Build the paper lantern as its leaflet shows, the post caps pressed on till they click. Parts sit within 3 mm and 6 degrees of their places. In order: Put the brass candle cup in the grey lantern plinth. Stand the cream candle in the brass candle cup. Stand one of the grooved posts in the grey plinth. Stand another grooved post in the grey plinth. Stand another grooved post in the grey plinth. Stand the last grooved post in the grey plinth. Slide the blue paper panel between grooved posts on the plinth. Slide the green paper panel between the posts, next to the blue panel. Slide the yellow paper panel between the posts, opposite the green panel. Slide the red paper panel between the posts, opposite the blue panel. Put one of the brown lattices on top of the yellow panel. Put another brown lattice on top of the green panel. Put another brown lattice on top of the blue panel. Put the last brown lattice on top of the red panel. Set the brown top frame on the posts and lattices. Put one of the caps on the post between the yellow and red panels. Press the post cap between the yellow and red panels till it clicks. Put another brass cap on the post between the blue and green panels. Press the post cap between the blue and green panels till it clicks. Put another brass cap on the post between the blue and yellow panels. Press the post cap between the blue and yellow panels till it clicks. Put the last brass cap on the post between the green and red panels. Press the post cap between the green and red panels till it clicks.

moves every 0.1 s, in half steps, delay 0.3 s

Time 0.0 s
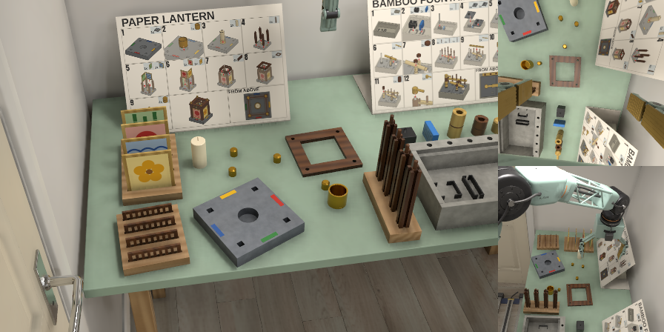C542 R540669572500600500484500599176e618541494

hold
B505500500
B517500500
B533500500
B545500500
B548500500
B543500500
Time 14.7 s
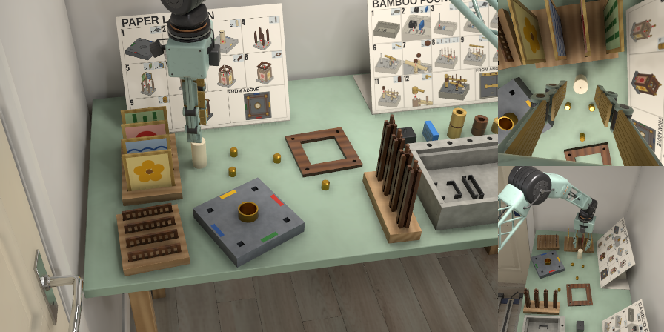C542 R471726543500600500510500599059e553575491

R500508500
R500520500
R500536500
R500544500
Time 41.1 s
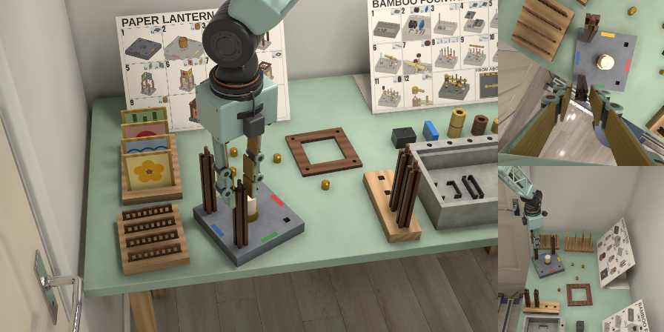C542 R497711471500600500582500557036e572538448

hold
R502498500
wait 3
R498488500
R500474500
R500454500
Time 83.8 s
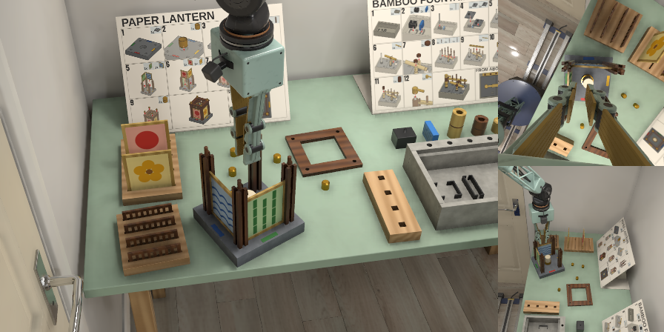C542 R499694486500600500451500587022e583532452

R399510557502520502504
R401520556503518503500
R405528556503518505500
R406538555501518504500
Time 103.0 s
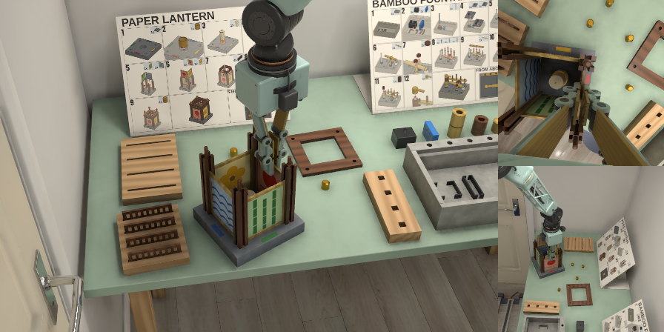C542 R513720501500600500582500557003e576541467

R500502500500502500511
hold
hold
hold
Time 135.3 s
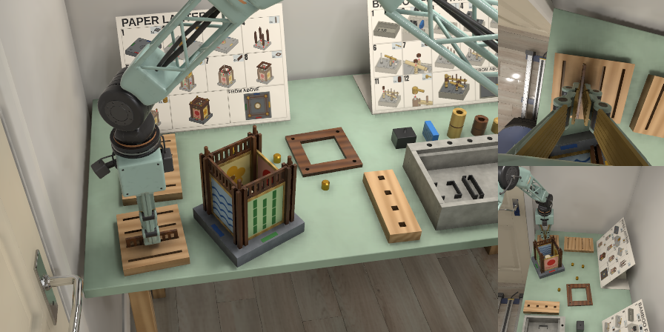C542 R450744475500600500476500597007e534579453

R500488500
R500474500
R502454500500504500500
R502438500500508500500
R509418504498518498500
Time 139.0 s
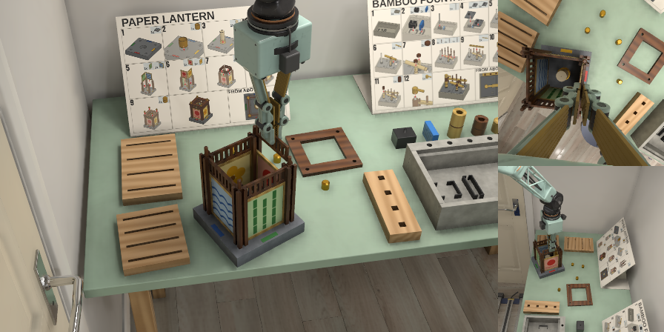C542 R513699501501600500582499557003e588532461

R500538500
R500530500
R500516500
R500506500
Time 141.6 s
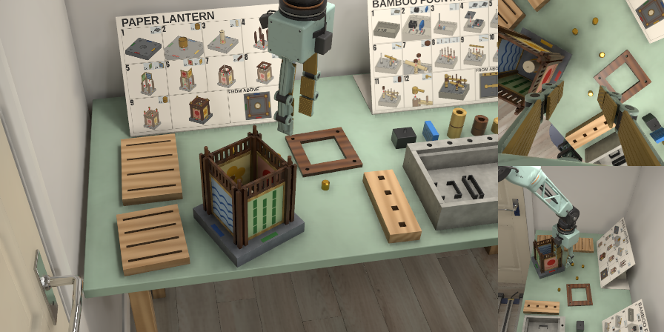C542 R528705524499600498553502585079e593534474

R547568572504446499540
R541580563504450499540
R537586555504454499531
R527590543504462499500
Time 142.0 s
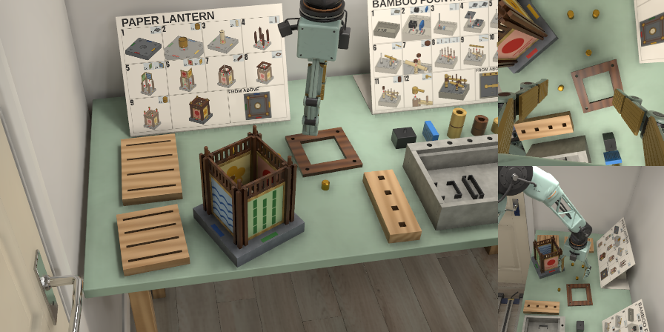C542 R539716541499600498514502599136e594539488

R520588529504470499500
R511578517504482499500
R503564507504492501500
R500542500
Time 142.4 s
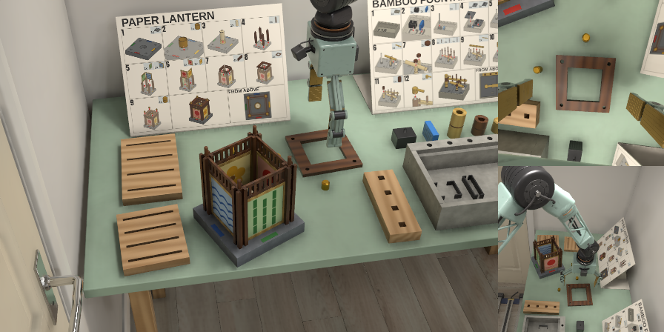C542 R547734552500600498482502598174e591550502

R500526498
R500510498
R500504500
hold
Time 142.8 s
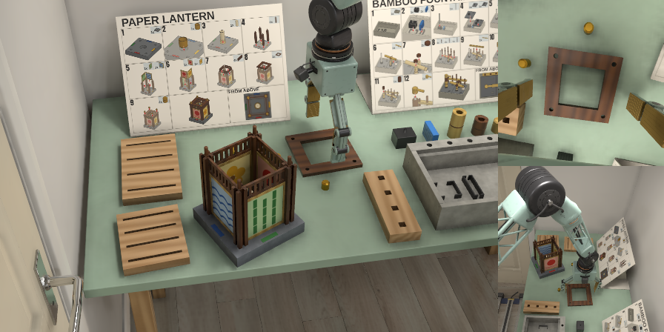C542 R548746554500600499476501597174e587559510

hold
R498510500
R498520500
R498532500
R500534500
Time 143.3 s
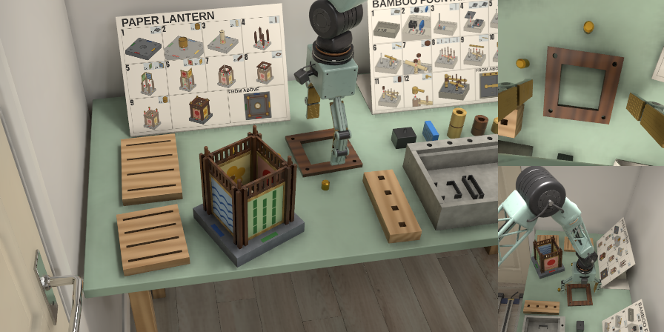C542 R548747554500600500476500597174e586559510

R500528500
R500518500
R500508500
hold
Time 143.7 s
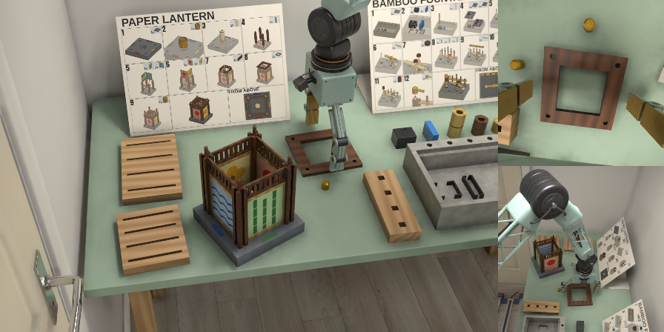C542 R547752554500600500476500597174e584563513

hold
R500500500500500500464
R500500500
hold
hold
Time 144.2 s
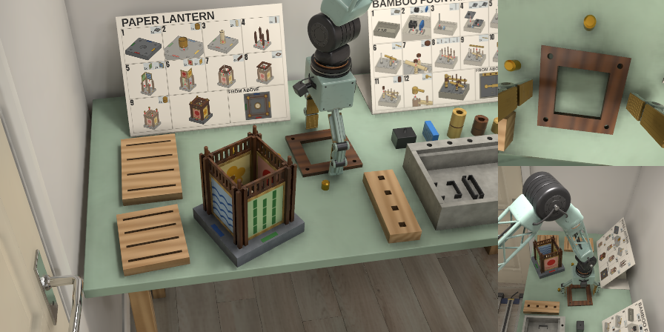C542 R547755554500600500476500597174e583565514

hold
hold
hold
hold
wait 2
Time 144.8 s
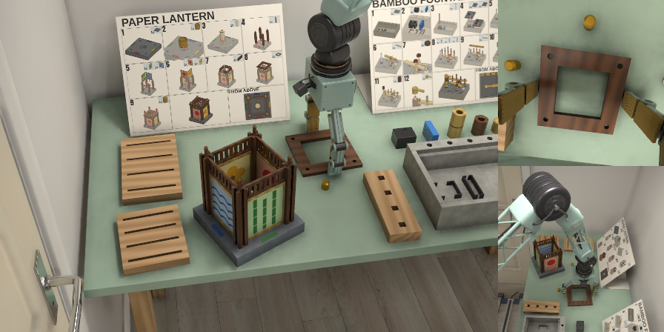C542 R547755554500600500476500597153e583565514

R500490500
R500474500
R498450498500498500500
R497428495500496500500
R492408490500494498500
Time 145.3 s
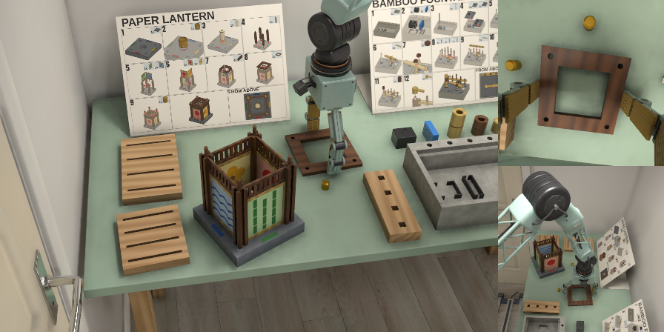C542 R547754554500600500476500597151e583564513

R487400485498492498500
R481400477498490498500
R478400470498490500500
R470404460498488500500
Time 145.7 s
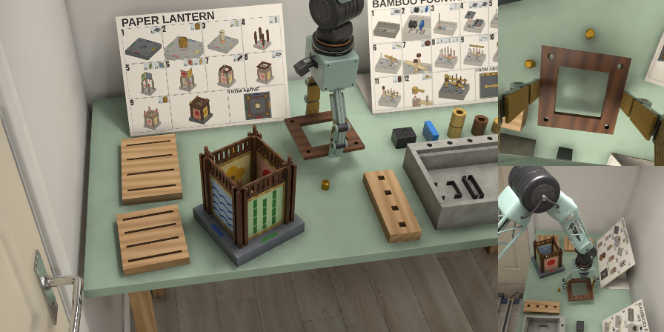C542 R547740553499600501473499596151e588555506

R464410453496488499500
R457420445497488497500
R454426438496488499500
R448436433498486500500
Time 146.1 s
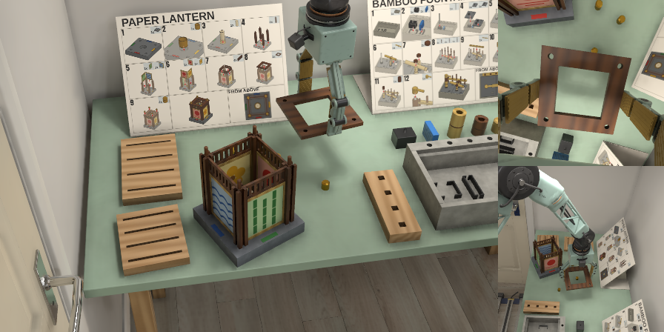C542 R542719546499600501466498594151e594542493

R445444428498486500500
R441454423498488500500
R440460421496488501500
R437470418496488501500
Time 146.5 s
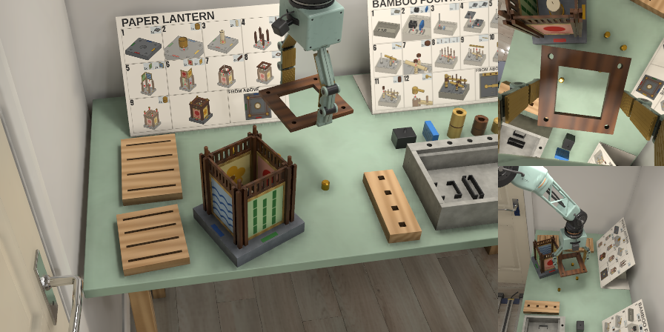C542 R531701532500600501456499590151e595534479

R435476418496490501500
R435486416498490502500
R437496416498490502500
R440508423
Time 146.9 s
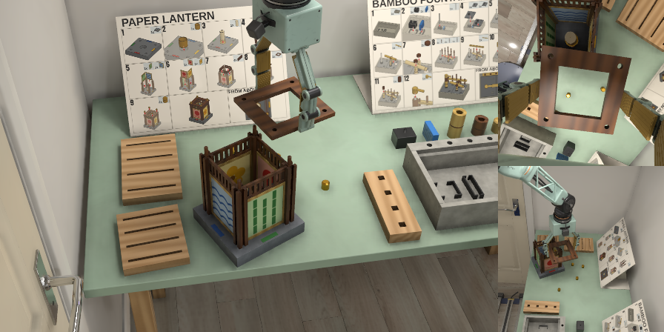C542 R518694515501600501448499586151e593531467

R448516433497496503500
R464524451
R478530468
R489530487
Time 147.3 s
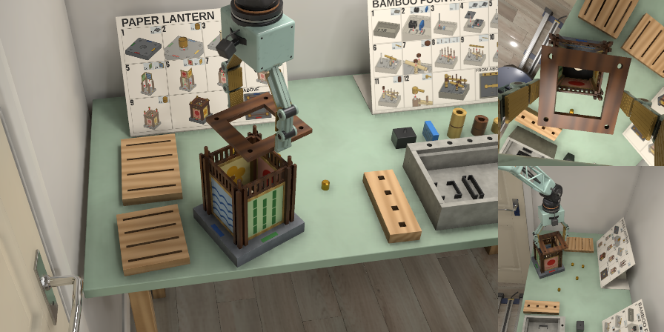C542 R505693498501600501444499583151e586532459

R497522497
R500510502
hold
R500500500
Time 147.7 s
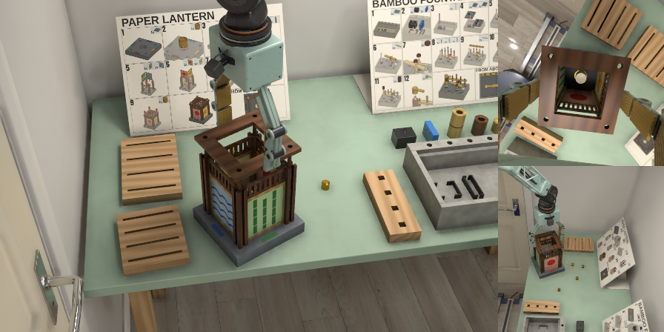C542 R501698492500600501443500582151e581534457

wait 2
R500506500
R500512498
R500518498
R500518500
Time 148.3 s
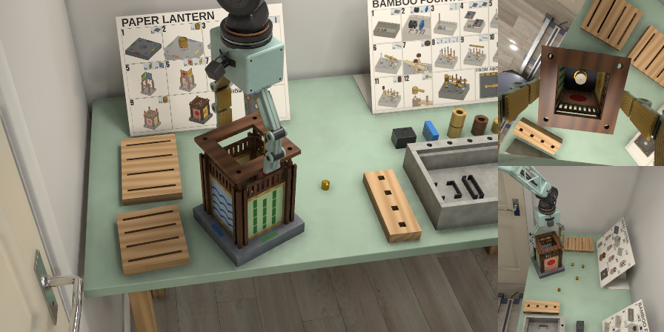C542 R501700492499600500443500582151e581535457

R500522500
R500524500
R500522500
R500514500
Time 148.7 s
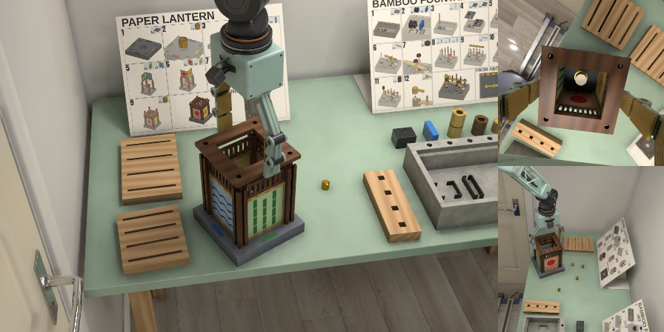C542 R501703492499600500443500582151e579536458

R500506500
hold
hold
hold
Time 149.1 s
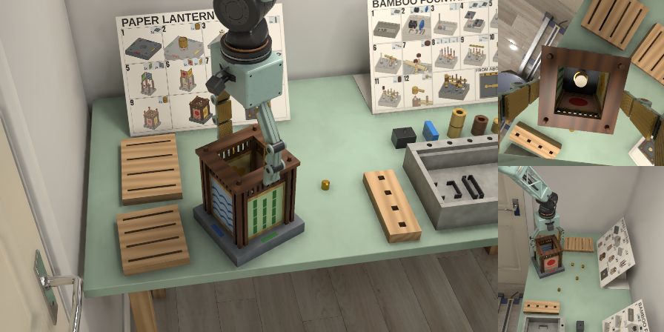C542 R501707492500600500443500582151e576538459

R500502500500500500513
hold
hold
hold
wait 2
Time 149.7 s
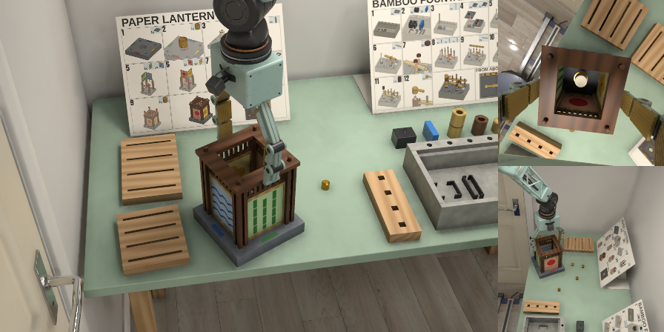C542 R501707492500600500443500582155e576538459

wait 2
R500488500
R502474502
R507462516
R511460533
R521468562
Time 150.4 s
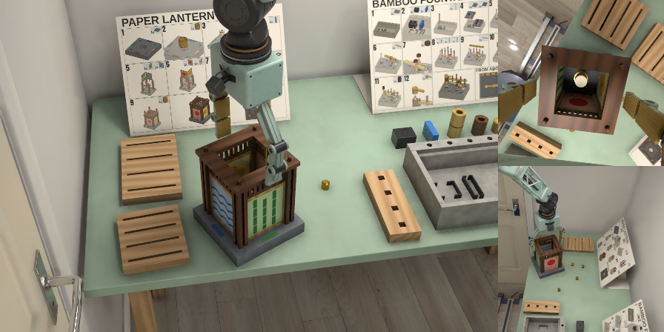C542 R501707492500600500443500582164e577538459

R529480589
R534496604
R533510606500500498468
R534526604
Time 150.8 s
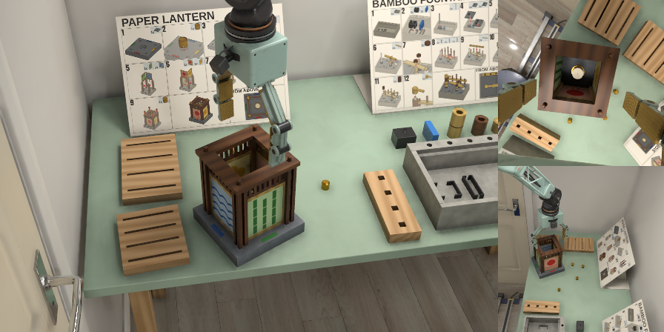C542 R503699499499600500443500582164e582535461

R534540602502500498460
R530556593504500501460
R526568584504500501460
R523584569504500499460
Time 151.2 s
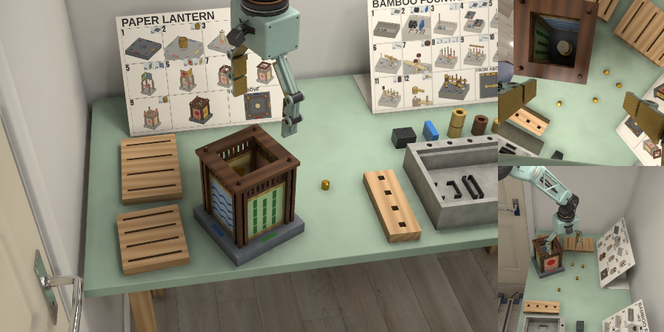C542 R509699518500600499443501582164e584538473

R520594558504500499460
R514600540504500499460
R508596526504500501460
R503584513506500501466
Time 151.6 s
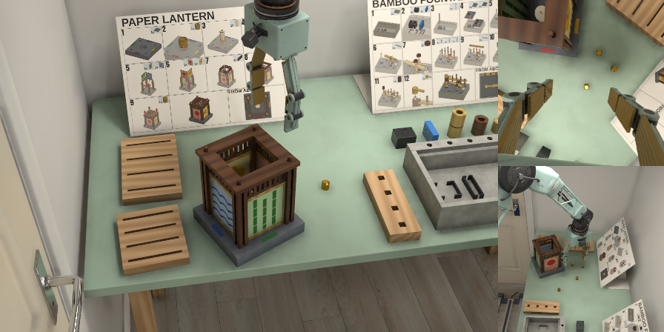C542 R516714539500600498443502582105e582547488

R503566507
R500546500
R500528498
R500512498
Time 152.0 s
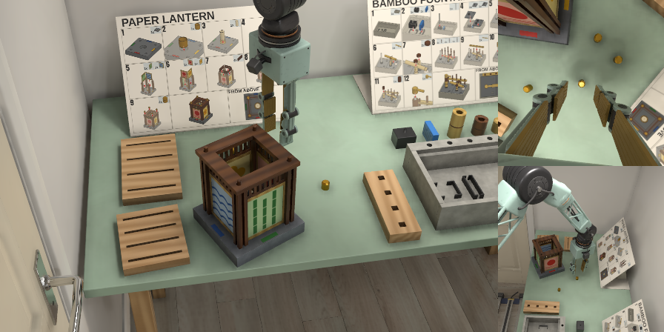C542 R518732545500600498443502582055e575558498

hold
R500500500
hold
R498502500
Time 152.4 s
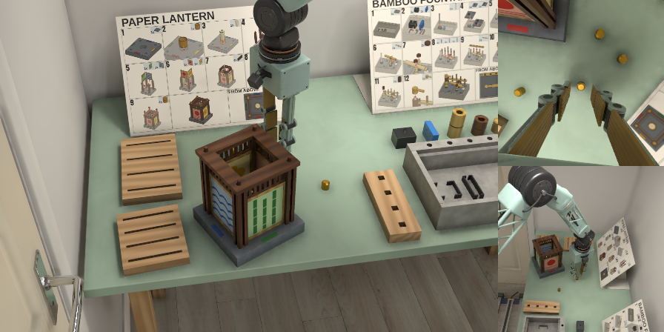C542 R519741546500600500443500582043e572562500

R498512500
R500526500
R500538500
R500542500
